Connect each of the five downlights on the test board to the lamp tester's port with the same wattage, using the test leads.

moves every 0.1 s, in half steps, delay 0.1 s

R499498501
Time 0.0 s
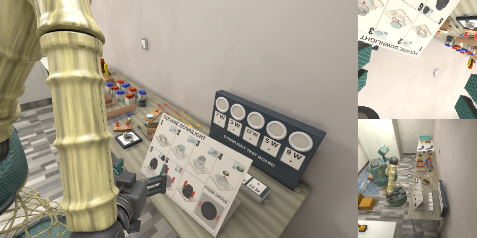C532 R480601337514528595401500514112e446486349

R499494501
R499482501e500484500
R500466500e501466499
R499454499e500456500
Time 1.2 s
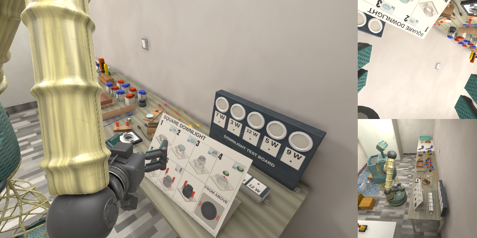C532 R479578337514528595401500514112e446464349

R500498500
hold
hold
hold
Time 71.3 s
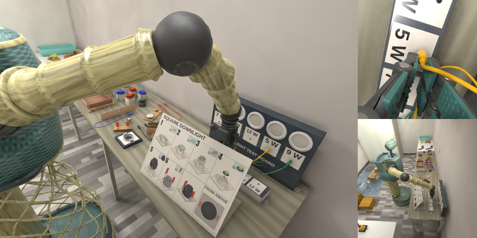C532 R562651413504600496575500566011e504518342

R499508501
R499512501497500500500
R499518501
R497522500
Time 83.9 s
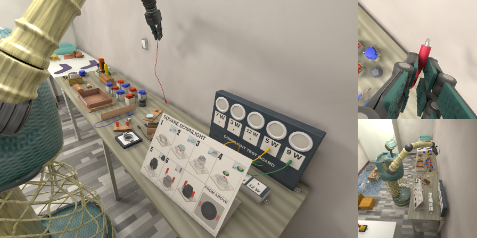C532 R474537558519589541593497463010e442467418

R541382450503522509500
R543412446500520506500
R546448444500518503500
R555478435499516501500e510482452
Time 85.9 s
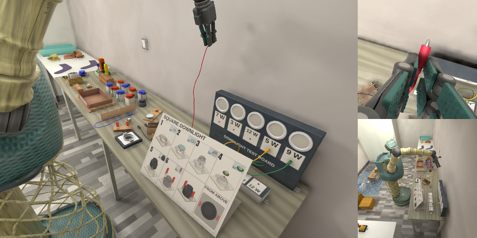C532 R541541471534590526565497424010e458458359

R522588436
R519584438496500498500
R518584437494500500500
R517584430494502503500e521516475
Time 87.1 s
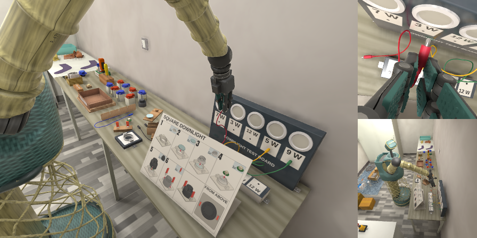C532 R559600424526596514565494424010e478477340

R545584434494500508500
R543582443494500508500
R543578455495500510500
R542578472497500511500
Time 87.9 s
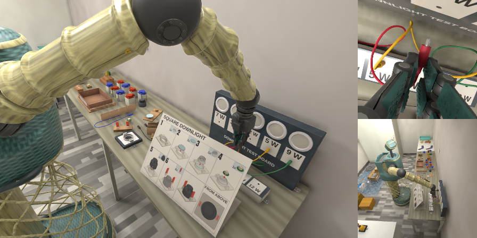C532 R578634409510599508565500424010e498506339

R522512518e515524519
R511498515
hold
R499498501
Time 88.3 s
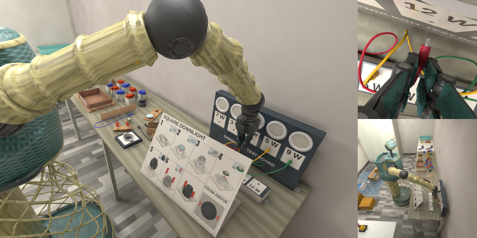C532 R581635411510599508565500424010e500509342

hold
R500500503
R503498506
R505498509
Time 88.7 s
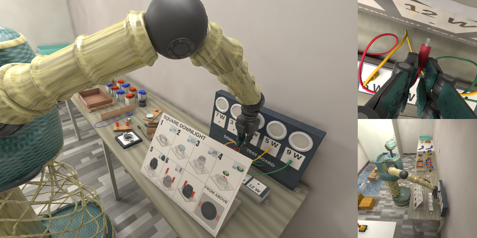C532 R581635412510599508565500424010e500510343

R508500512
R509500513
R511500512
R510498510
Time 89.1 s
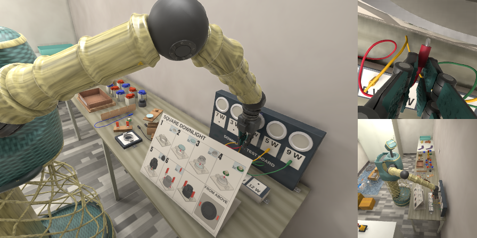C532 R583635414509599508565500424010e501511345

R508496509
R507494507
R505496506504500493500
R503496506510500488500
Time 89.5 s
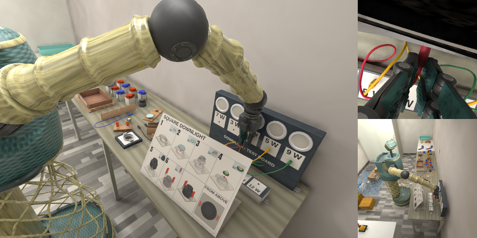C532 R584635415511599509565500424010e501511345

R501494504512500486500
R501490504510500488500
R501488504507500490500
R501486501
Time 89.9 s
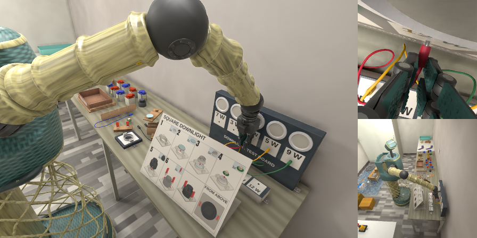C532 R584635415517597515565500424011e500509343

hold
hold
hold
R501488501
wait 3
R497488500
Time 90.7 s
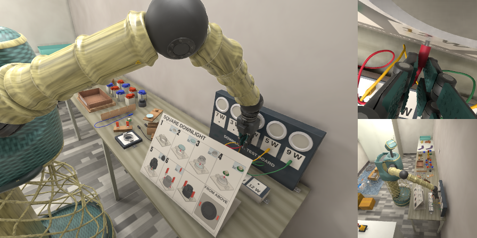C532 R584635415517597515566500425011e500509342

hold
hold
R497488500
hold
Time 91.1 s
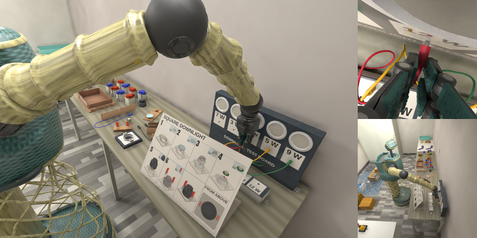C532 R584635415517597515566500425011e500509342

hold
hold
R501494501
R504496504
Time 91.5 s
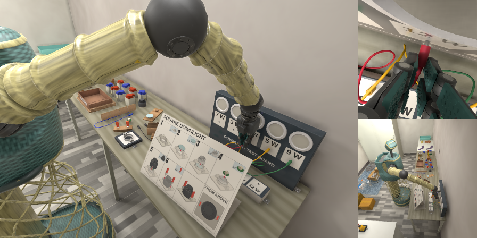C532 R584635415517597515566500425011e500509342

R508496509
R512496510
R515496516
R516496518
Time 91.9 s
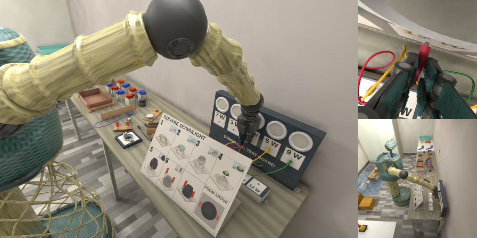C532 R585635416517597515566500425011e500510343

R515496516
hold
hold
R503498506e498500489
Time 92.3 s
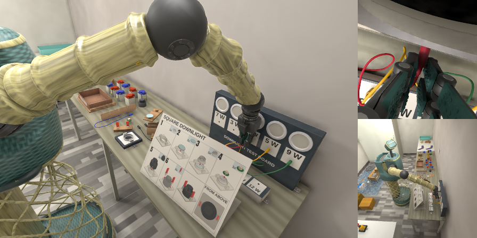C532 R585635416517598514565500424011e501510344

R497498500
R494498500
R494498500
R496496498
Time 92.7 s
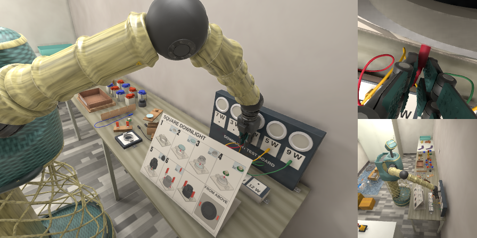C532 R585635416518597515565500424011e500510342

hold
R497498500500500500500
hold
hold
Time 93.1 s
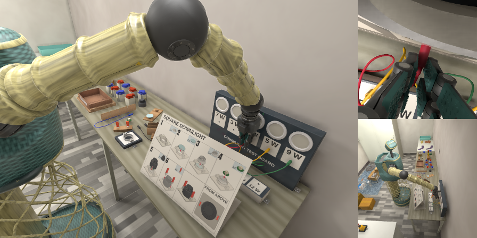C532 R585635416518597515565500424011e500510342

R497498500
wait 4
R497498500500500500515
hold
hold
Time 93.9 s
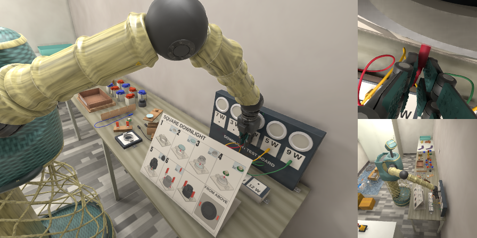C532 R585635416518597516565500424015e500510342

hold
hold
hold
R494482497
R486466491
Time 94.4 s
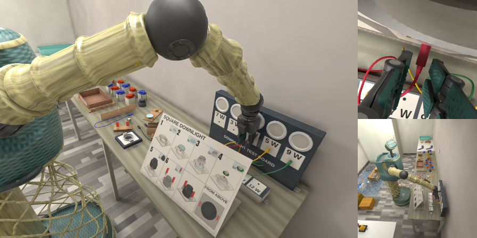C532 R585635416518597516565500424026e500509341

R467450482501502501500
R444446478503510506510
R421450497506530519500
R400460525507550531514e475458493
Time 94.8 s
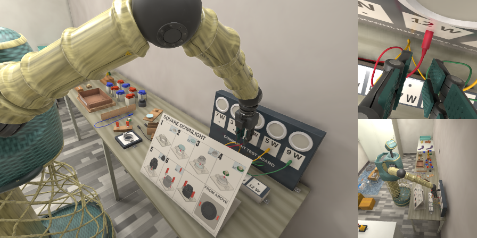C532 R576624412516597517560504420036e493499335

R395476549507560540500
R399488562504564543500
R408506572501566545500
R414520583498566545500
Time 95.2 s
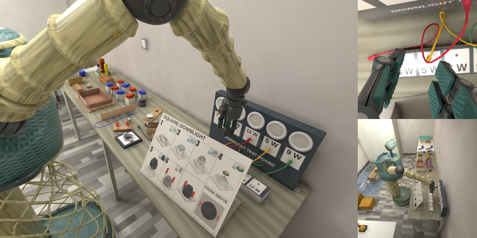C532 R554620423496598519516519403043e491493342

R422536592496566545500e519520578
R430544595491562544500e523532583
R438556588490554539500e526542583
R445568576490544534500e524548576
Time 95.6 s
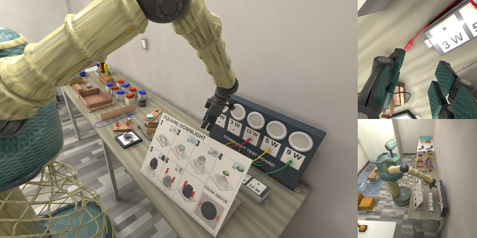C532 R539628442474594521465512407043e495498360

R458580558492532524500e526556563
R472582540495518513500
R485566522500508506500
R491546511
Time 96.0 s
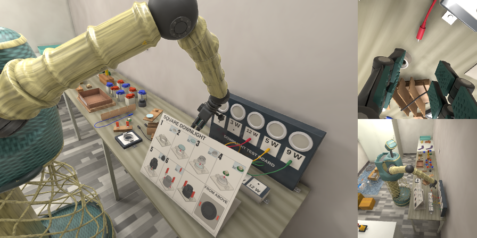C532 R531644453465591522446500416043e499509371

R496522504
hold
hold
hold
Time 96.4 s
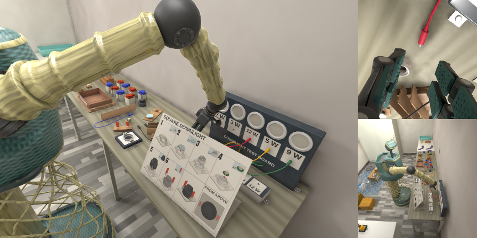C532 R530648453465591523446500416043e500511372

R500510500500500500495
R500524500500500500480
R500542503
R500552503500500500497
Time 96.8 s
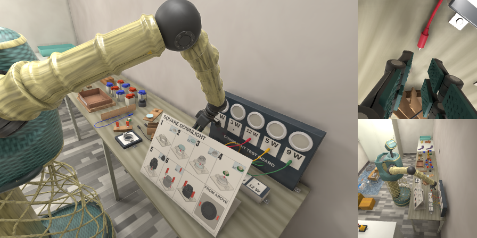C532 R530653454465591523446500416023e501514374

R500550503
R499542501
R499528501
R499518501
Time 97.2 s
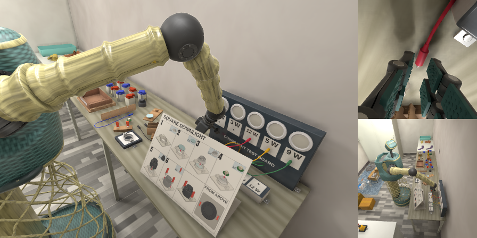C532 R530663454465591523446500416020e503521376

R499512501
R497508500
R499504499
hold
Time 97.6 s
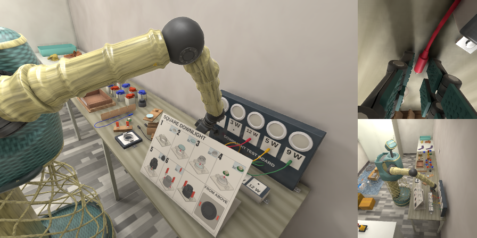C532 R530665454465591523446500416020e504522377

hold
hold
R499502501
R499504501
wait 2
R499502501e503506494
R500498500500500500490
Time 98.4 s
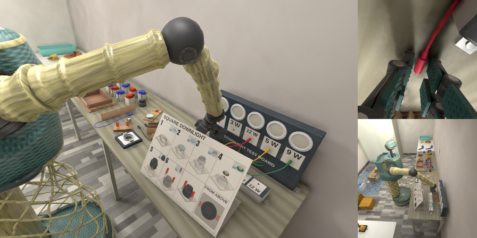C532 R530665454465591523446501416020e504522376

R500498500500500500480
hold
hold
hold
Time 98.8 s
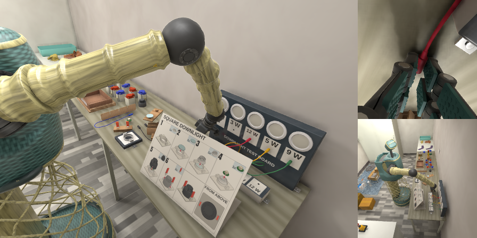C532 R530665454465591523446501416011e504522376

hold
R497484500501496499500
R499470499503490497500
R500464497507474490500
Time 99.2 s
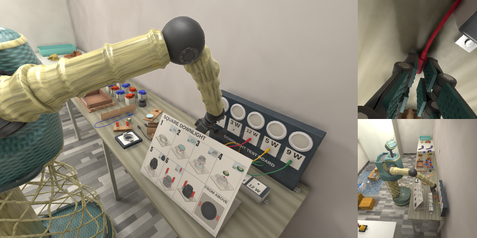C532 R530662454465591523449502414011e504520375

R500464497510458485500
R499468496513442479500
R500470494518428475500
R500472494518420472500e500488467
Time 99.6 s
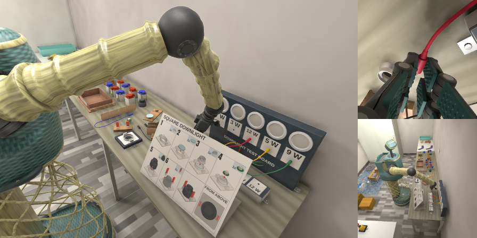C532 R531655453471594519489517402011e502515370

R499474493516416474500
R500476492515414475500
R502478493512412475500
R503480492511412476500e501500475
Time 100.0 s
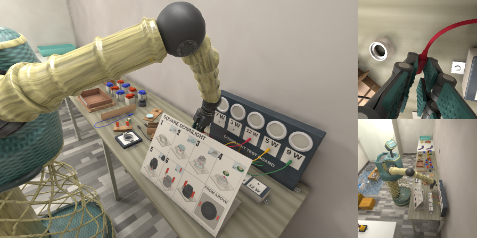C532 R531650451479597514554523419011e502513364

R502484490509410478500
R502492487508410479500
R505496487506410480500
R505502487505410482500e506514480
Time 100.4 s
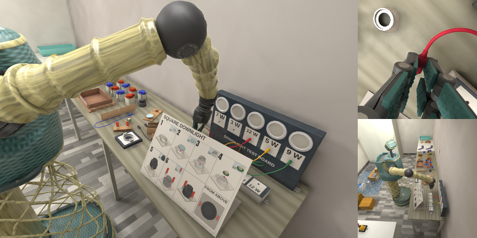C532 R532647448488599508595514474011e503514359

R505508485501410483500e506516480
R508514482499414484500
R511516482499418487500
R509518483499430490500
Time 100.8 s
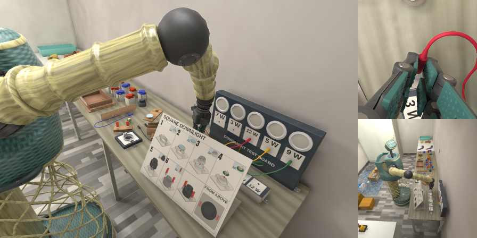C532 R534650445496600502592503538011e504517355

R509518483497446491500
R512520483497464494500
R512518483497482497500e506516489
R507512490499492499500e505512490
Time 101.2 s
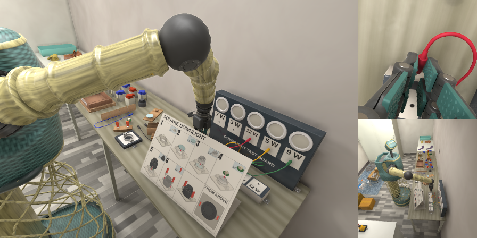C532 R536654441500600500577500563011e505520354

hold
R499498501
hold
hold
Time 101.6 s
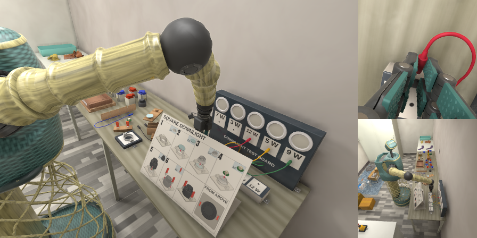C532 R537655441500600500577500564011e505521354

hold
R503506497
R507512493
R507510490
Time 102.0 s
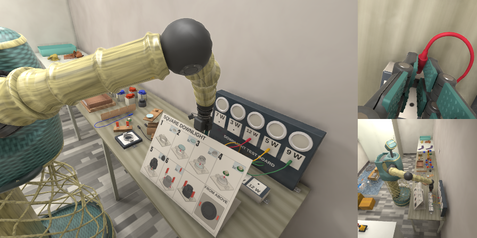C532 R537656440500600500577500564011e506522353

R507502490
R507496490
R509492489
R510490488
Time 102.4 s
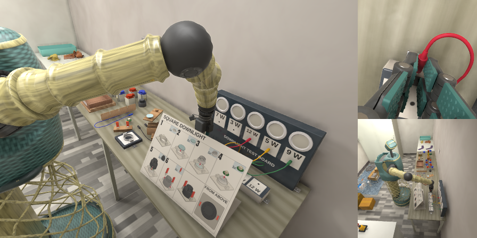C532 R538656439499600501577500564011e506522352

R510490488
R510490488
R510492488
R510492488
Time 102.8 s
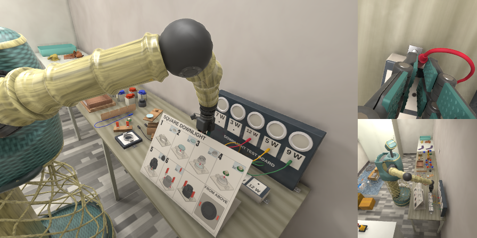C532 R540653437500600501577500564011e505521349

R510494488
R510494488
R510492488
R507482490
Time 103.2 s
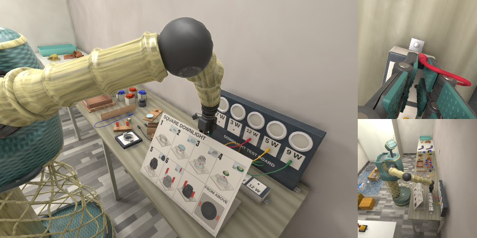C532 R542652435500600500577500564011e505520348

R506464492
R512436486e488478464
R521416475500500500500e483474447
R540420452501500501500
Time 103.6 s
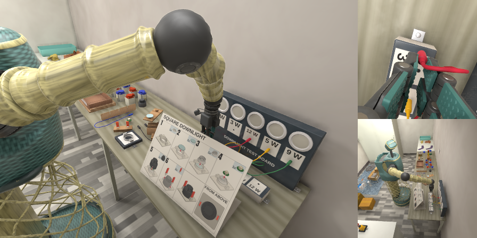C532 R545640431501600500577499564011e502516340

R557434433
R573460420501500501500
R582482412501500501500e496524438
R587496408e501536442
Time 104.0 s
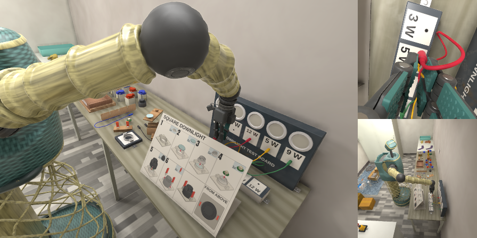C532 R560630414499600502577500564011e500516326

R587498408500500500500
R582496409
R582494409501500499500
R584494411e501532469
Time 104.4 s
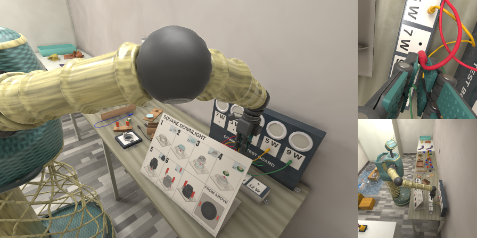C532 R578629394498600503577500564011e500523317

R582500412500500500500e505536479
R572522425
R557544441
R535562464
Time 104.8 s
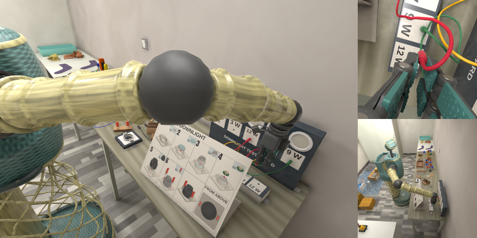C532 R594634376497600503577500564011e502531315

R518568484500500497500
R504558496
R501540499
R499520501
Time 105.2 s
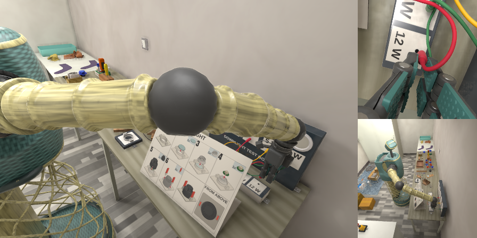C532 R597646373498600503577500564011e504537317

hold
hold
R499496501
hold
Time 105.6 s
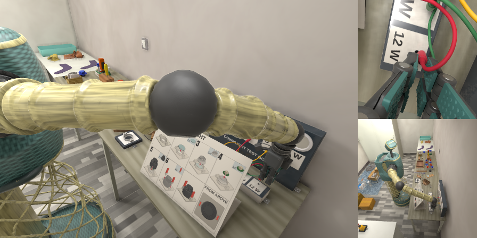C532 R597647373498600503577499564011e504537318

hold
hold
R500496503
hold
R499498501
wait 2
